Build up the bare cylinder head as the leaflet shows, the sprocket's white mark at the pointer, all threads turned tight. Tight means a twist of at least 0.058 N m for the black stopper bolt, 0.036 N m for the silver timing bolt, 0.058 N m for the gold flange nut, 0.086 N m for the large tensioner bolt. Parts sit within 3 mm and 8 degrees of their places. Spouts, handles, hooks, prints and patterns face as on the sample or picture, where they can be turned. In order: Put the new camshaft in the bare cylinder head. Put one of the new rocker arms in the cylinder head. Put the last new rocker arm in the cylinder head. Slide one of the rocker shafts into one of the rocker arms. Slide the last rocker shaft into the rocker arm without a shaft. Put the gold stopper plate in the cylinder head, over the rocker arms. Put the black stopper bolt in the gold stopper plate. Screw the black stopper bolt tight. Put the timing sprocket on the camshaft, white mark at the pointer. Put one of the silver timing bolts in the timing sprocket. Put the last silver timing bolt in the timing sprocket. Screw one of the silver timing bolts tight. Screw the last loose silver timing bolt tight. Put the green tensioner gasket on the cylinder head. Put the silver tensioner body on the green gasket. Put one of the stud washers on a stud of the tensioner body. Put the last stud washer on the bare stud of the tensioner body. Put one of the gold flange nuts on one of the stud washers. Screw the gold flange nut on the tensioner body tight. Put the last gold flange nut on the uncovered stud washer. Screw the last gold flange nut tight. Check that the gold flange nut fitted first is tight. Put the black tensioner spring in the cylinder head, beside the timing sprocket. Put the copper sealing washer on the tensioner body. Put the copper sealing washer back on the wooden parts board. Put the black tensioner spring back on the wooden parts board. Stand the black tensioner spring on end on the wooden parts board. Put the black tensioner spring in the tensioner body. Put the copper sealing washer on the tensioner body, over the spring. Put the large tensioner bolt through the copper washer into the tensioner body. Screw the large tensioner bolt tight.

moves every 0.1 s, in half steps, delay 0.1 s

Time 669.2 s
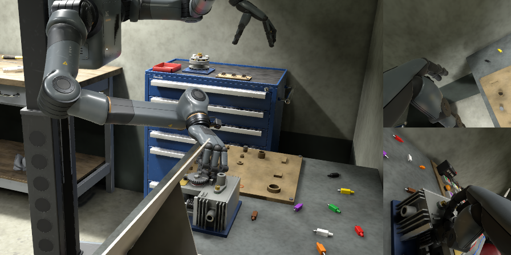C519 R518620483489591461551471419000t517536607i525555609m506544569r487540561e424574496 L555548596500600500400500509096t517513622i529394623m506393625r482393621e502529680

R498500499m500500497r500501498
R498496499
R500494500t501504498i499495497m500501498r500501499
R500494500t501502499i500497499r500501499
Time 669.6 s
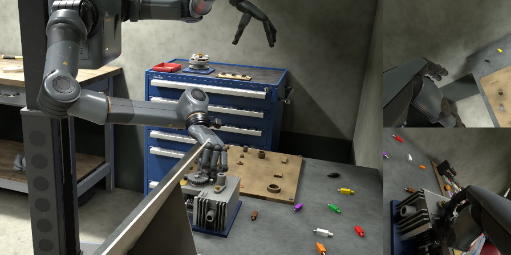C519 R518620483488591461551472419000t517536607i525555609m506544565r487541558e424574495 L555548595500600500400500509096t517513622i529394623m506393625r482393621e502529680

R500494500m500501500r500501500
Rm500500502r500500501
Rr500500502
Rm500499502
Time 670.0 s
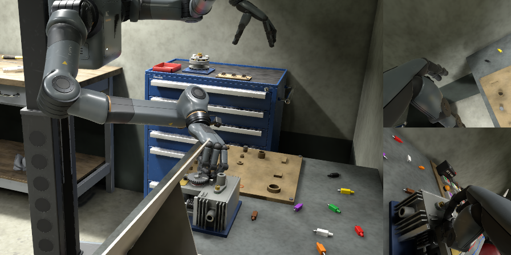C519 R518619483488591461551472419000t517535607i525555609m506545565r487542558e424574495 L555548596500600500400500509096t517513622i529394623m506393625r482393621e502529680

hold
hold
R502500501
R503498502
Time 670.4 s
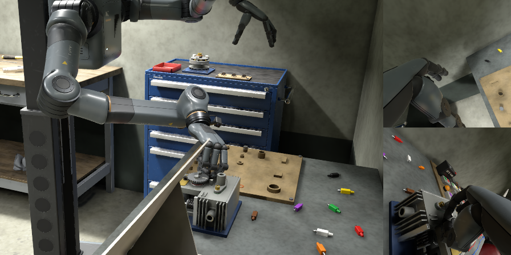C519 R518619483488591461551472419000t517535607i525555609m506544567r487542559e424574495 L555548595500600500400500509096t517513622i529394623m506393625r482393621e502529680

R504494505
R506488509504500498500
R507480517508498496500
R510476534513494492500
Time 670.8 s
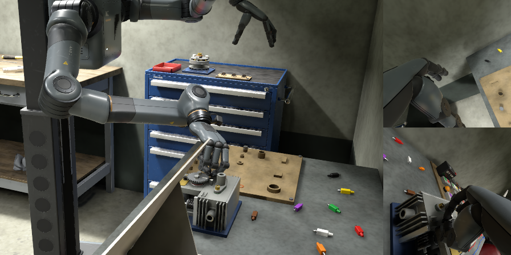C519 R519618484489592462551472419000t517535607i525555609m506544567r487542559e425574496 L555548595500600500400500509096t517513622i529394623m506393625r482393621e502529680

R517480556524488487500e494502501
R523490575530486485500e495508507
R527500583533484484500
R529512587535484485500
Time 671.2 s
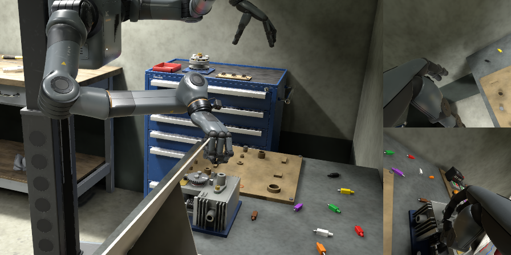C519 R523614495499597476555480419000t517535607i525555609m506544567r487542559e424575496 L555548595500600500400500509096t517513622i529394623m506393625r482393621e502528680

R528522586535484485500t500503499r500499501
R525534579536484484500t500502499
R524548571538484485500t500503498
R520562555535484488500i500497498r500501499e481518516
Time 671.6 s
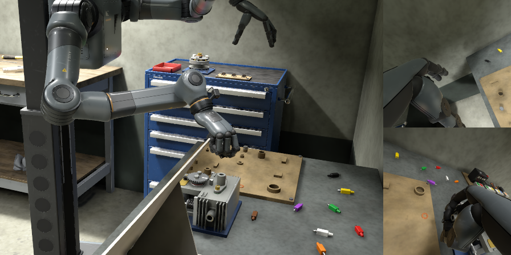C519 R530619514512599502563494423000t517535607i525555609m506544567r487541560e423581501 L555548596500600500400500509096t517513622i529394623m506393625r482393621e502528680

R514570539532486489500t501504498i500496497m500501498r500501498e479514512
R507564522524490490500t501505498r500501498
R501546508516494494500i500495497m500501498r500501498
R499526502507496497500t501506498m500500498
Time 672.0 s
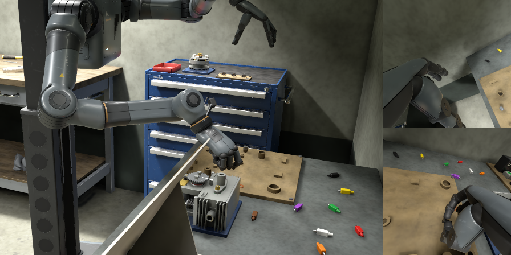C519 R533632524518595526570506429000t517535607i525555609m506545565r487542558e419585505 L555549595500600500400500509096t517513622i529394623m506393625r482393621e502529680

Rt501505498r500500499
R500502500t501503499i500497499
Rt501502499i500498499m500500502r500499501
Rr500499502
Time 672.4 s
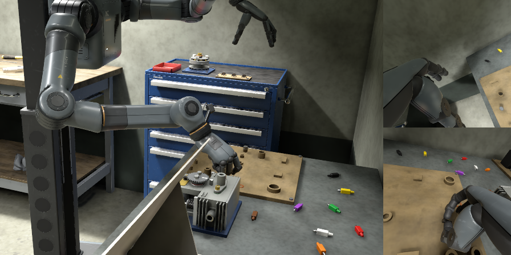C519 R533635525519594529572507431000t517536607i525555609m506545564r486543557e418585505 L555548596500600500400500509096t517513622i529394623m506393625r482393621e502528680

R499496502499500502500t500502499m500500503r500499502
R497492508496496502500t500503499i500497498
R495486521491492506500
R492482536483486510500
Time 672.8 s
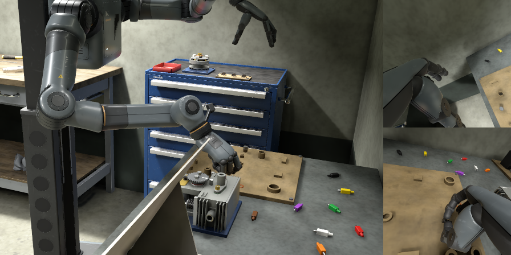C519 R533634525518594528572507431000t517536607i525555609m506545567r487542559e419585505 L555548595500600500400500509096t517513622i529394623m506393625r482393621e502528680

R489484551478482511500
R486492558475480512500
R485500560475480512500
R485506556475480512500i500497499r500500501e534502507
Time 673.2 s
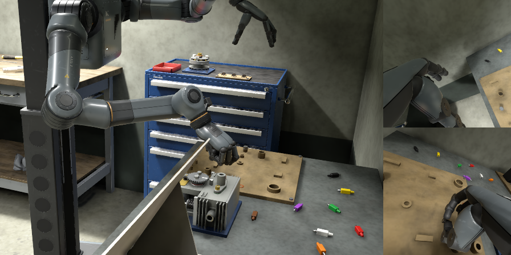C519 R530632535508599515580503440000t516535607i525555609m506545567r487541559e424585505 L555548595500600500400500509096t517513622i529394623m506393625r482393621e502529680

R488510545480484511500e529502508
R493512527488490506500e517502507
R497510515493494503500
hold
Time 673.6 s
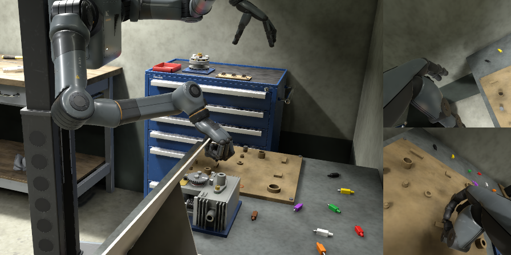C519 R528633544500600501586501449000t516536607i525555609m506545567r487541560e429585507 L555548596500600500400500509096t517513622i529394623m506393625r482393621e502528680

hold
hold
R498502499
R500506500
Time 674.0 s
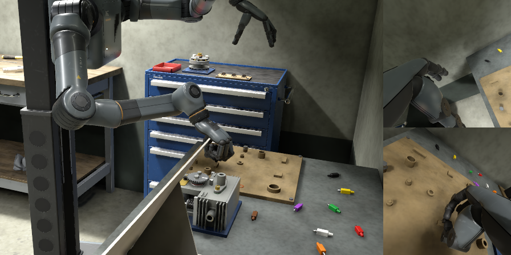C519 R528634544500600500587500450000t516536607i525555609m506545567r487541560e430586507 L555548595500600500400500509096t517513622i529394623m506393625r482393621e502528680

R499508502
R499508502503500500500
hold
R500502500
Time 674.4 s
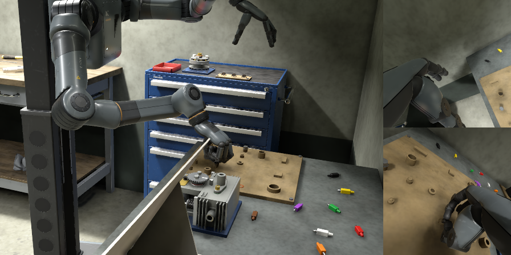C519 R527636544500600501587501450000t516536607i525555609m506545567r487541560e429586507 L555548596500600500400500509096t517513622i529394623m506393625r482393621e502528680

R500502500
hold
hold
hold
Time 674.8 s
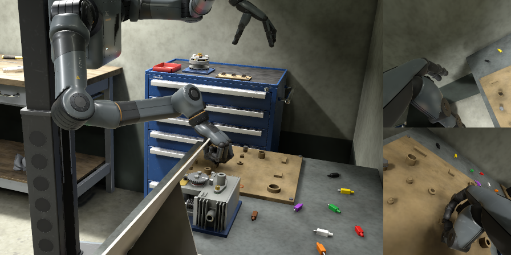C519 R528636544500600501587500450000t516536607i525555609m506545567r487541560e429586507 L555548596500600500400500509096t517513622i529394623m506393625r482393621e502528680

Rt501502499
Rt500501500i500499500
Rt500499500i500501500
Rt500498500i500502500
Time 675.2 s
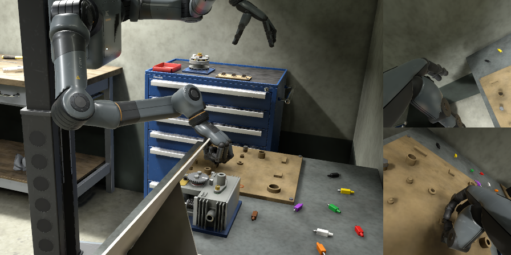C519 R528636544500600501587501450000t516536607i525555610m506545567r487541560e429586507 L555548596500600500400500509096t517513622i529394623m506393625r482393621e502528680

Rt500497500i500503500
Rt500497500i500503500
Ri500504500m500499503r500499503
Rt501500500m500499505r500499504
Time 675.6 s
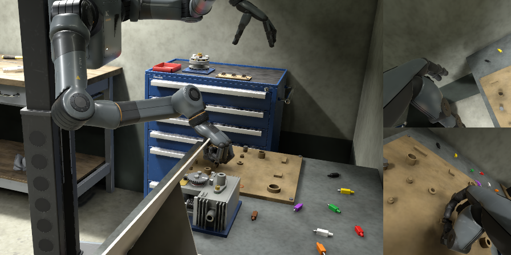C519 R528636544500600501587501450002t516532607i525558609m506545567r487541560e429586507 L555548595500600500400500509096t517513622i529394623m506393625r482393621e502528680

Rm500500505r500499505
Rm500500504
Rm500500503r500500502
R500500500497504500500r500500501
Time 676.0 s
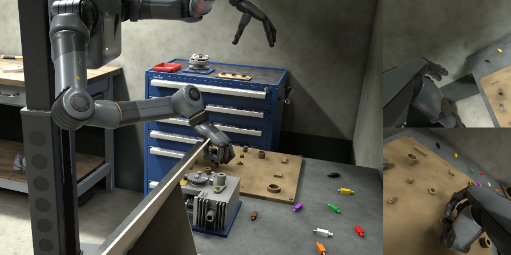C519 R528636544500600501587501450003t517533607i525561609m506544573r487540565e429586507 L555548595500600500400500509096t517513622i529394623m506393625r482393621e502528680

R499502502496510499500i500499499r500500501
R499502502493514500500m500500501
R499502502492518501500
R499502502490518500500
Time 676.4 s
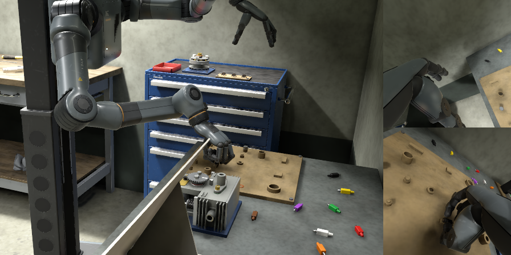C519 R527636544500600497582498443002t517533607i525560609m506544575r487540566e430587509 L555548595500600500400500509096t517513622i529394623m506393625r482393621e502528680

R498504503486514502500
R499502504479504505500
R500502503475498507500
R502502501471496509500
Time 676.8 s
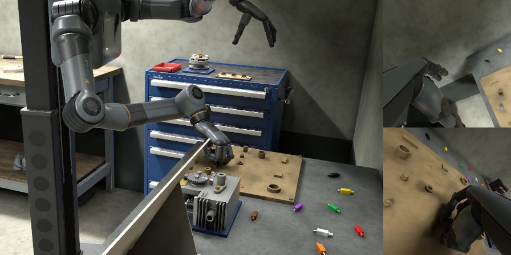C519 R527637545497599485578493438002t517533607i525560609m506544575r487540566e434590514 L555548595500600500400500509096t517513622i529394623m506393625r482393621e502528680

R502502501470496511500
R500500503470496511500e537496514
R500500503471498509500
R502500501469500510500
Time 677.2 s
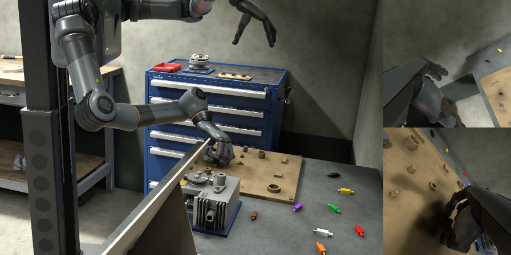C519 R527637544490593464581486443002t517533607i525560609m506544575r487540566e441589517 L555548596500600500400500509096t517513622i529394623m506393625r482393621e502528680

R500500503469500510500
R500500503470500511500
R499500502471500509500
R500498500477500505500
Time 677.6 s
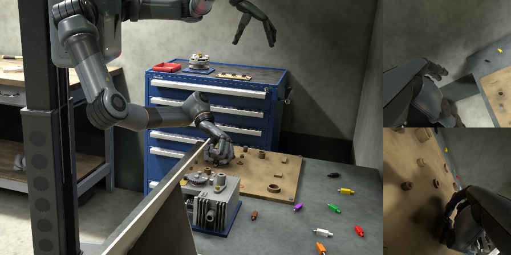C519 R527636544484581444582479446002t517533607i525560609m506544575r487540566e448589522 L555548596500600500400500509096t517513622i529394623m506393625r482393621e502528680

R500498500484500506500
R500500500
R500500500497500500500
hold
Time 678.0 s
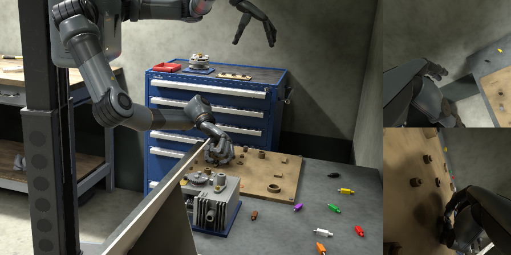C519 R527636544481575436582477448002t517533607i525560609m506544575r487540566e452589525 L555548596500600500400500509096t517513622i529394623m506393625r482393621e502528680

hold
R499500502
hold
R499500502
R499500504
hold
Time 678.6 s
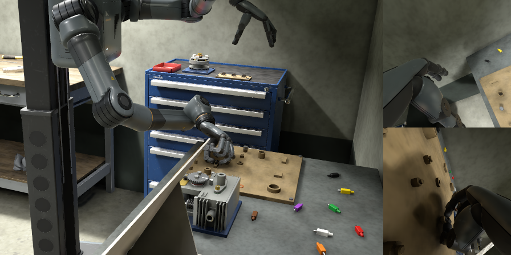C519 R527636544481575436582476449002t517533607i525560609m506544575r487540566e452589525 L555548595500600500400500509096t517513622i529394623m506393625r482393621e502528680

hold
Rt500502500i500498500
Rt500504500i499495500
Rt500504500
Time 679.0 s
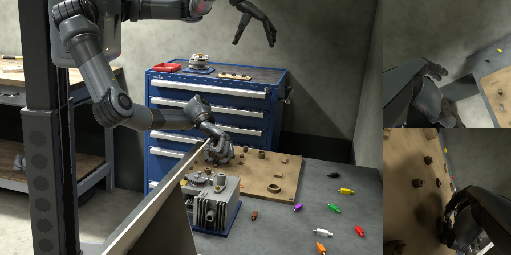C519 R527636544481575436582476449001t517534607i525559609m506544575r487540566e452589526 L555548596500600500400500509096t517513622i529394623m506393625r482393621e502528680

Rt500501500i500500501
Ri500498498m500500499
Rt501503498i500496497m500500497r500500497
hold
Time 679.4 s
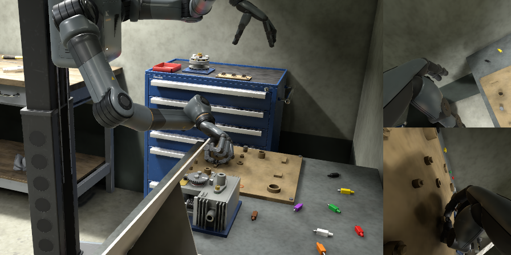C519 R527636544481575436582476449000t517535608i525557609m506544574r487540566e452589526 L555548596500600500400500509096t517513622i529394623m506393625r482393621e502528680

Rt501504498i500495498m500500497r500500497
Rt501503499m500500497r500500497
Rm500500497r500500497
Rm500500497r500500497
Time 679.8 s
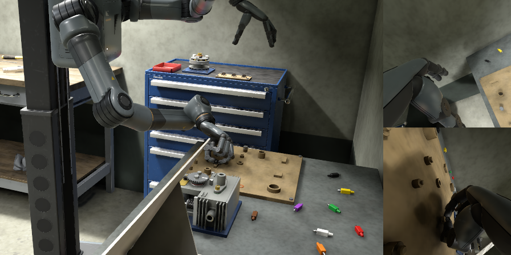C519 R527636544481575436582476449000t517536607i525557609m506544570r487540562e452589525 L555548596500600500400500509096t517513622i529394623m506393625r482393621e502528680

Rm500500497r500500497
Rm500500497
R499498502m500500497r500501498
hold
R497494500m500501498r500501499
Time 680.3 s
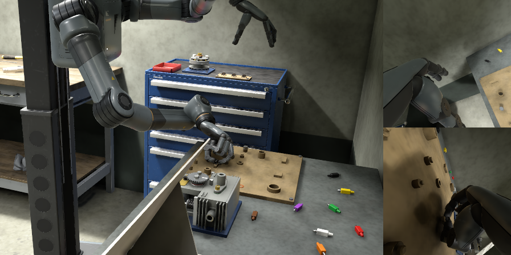C519 R527636544481575436582476449000t517536607i525557609m506544565r487541558e452589526 L555548595500600500400500509096t517513622i529394623m506393625r482393621e502528680

R497490500
R500490500r500501499
R500492500
hold
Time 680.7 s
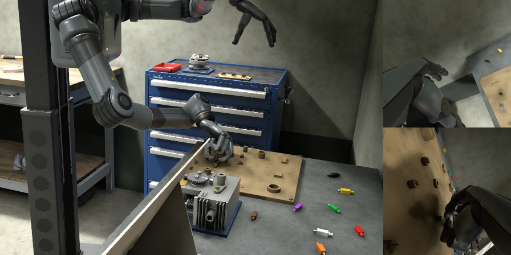C519 R527634544481575436583476449000t517536607i525556609m506545564r487542557e452589525 L555548596500600500400500509096t517513622i529394623m506393625r482393621e502528680

hold
hold
R501500498506500499500
R504498498515500496500e493496485
R508496496526500491500
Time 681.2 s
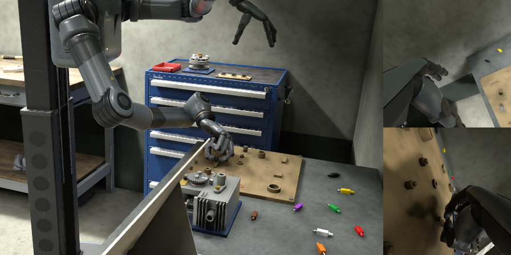C519 R527634544482576438582477448000t517536607i525556609m506545564r487542557e452589525 L555548596500600500400500509096t517513622i529394623m506393625r482393621e502528680

R509496494537500489500
R510496493544500487500
R511494491545500485500
R510494493545500485500
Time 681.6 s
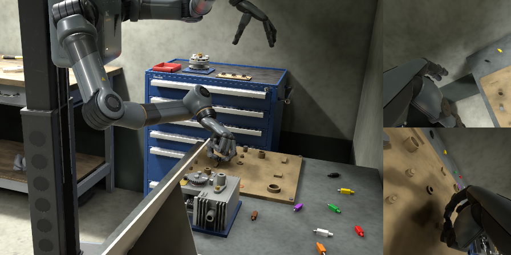C519 R529634544489592462581486443000t517536607i525556609m506545564r487542557e446589519 L555548595500600500400500509096t517513622i529394623m506393625r482393621e502528680

R510498493545500485500e459496468
R511500491545500485500
R511500491545500485500
R512502494546500486500
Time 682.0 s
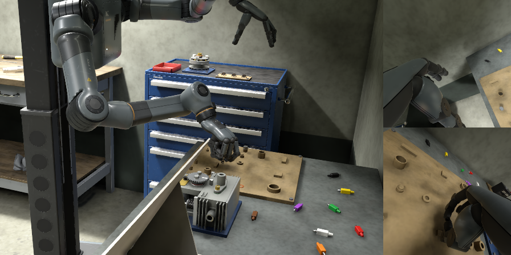C519 R532634543500600494580497440000t517536607i525556609m506545564r487542557e437588513 L555548596500600500400500509096t517513622i529394623m506393625r482393621e502529680

R511504495546500486500
R509506494545500485500
R510506493545500485500
R510506493544500487500
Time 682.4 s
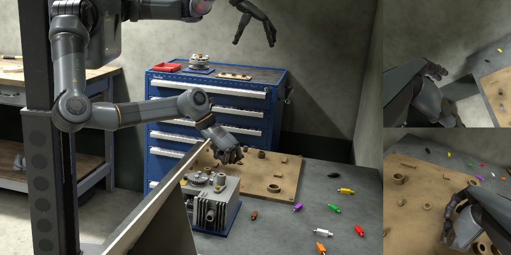C519 R535635543510596527580509441000t517536607i525556609m506545564r487542557e427588510 L555548596500600500400500509096t517513622i529394623m506393625r482393621e502529680

R510506493539500486500e471496492
R508506496530500489500
R504504498519502494500
R503500500510502497500
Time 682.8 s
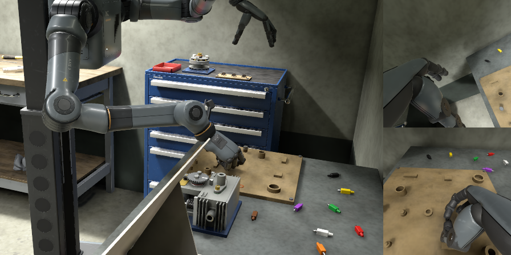C519 R537636543518584551581517444000t517536607i525556609m506545564r487542557e421588508 L555548595500600500400500509096t517513622i529394623m506393625r482393621e502529680

hold
hold
hold
R499504502
R499506502
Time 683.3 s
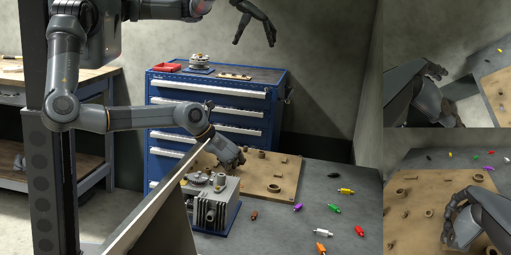C519 R538636543519583553581518444000t517536607i525556609m506545564r487542557e420588509 L555548595500600500400500509096t517513622i529394623m506393625r482393621e502529680

R498508499
R498506499
R500504497
R500502497
